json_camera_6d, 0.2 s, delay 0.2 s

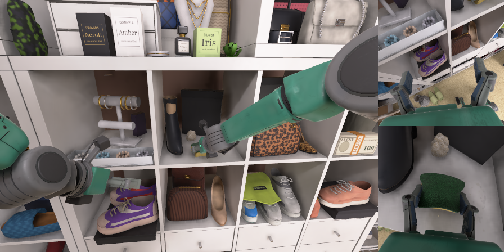R 60 101 678, -16 30 94, 98 -7 18, 71. L -200 149 434, 16 35 92, 98 7 -19, 116. Base. Head 2 20. Camera 581, 0 -94 -35
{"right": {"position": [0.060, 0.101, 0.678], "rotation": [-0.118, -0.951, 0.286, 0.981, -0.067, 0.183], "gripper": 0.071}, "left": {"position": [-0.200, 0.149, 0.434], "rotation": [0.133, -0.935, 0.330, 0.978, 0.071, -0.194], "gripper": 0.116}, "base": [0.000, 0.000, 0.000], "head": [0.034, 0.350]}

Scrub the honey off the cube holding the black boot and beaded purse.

{"right": {"position": [0.119, 0.104, 0.676], "rotation": [-0.080, -0.952, 0.296, 0.991, -0.045, 0.126], "gripper": 0.070}, "left": {"position": [-0.199, 0.149, 0.433], "rotation": [0.135, -0.935, 0.329, 0.978, 0.073, -0.193], "gripper": 0.116}, "base": [0.000, 0.000, 0.000], "head": [0.031, 0.350]}
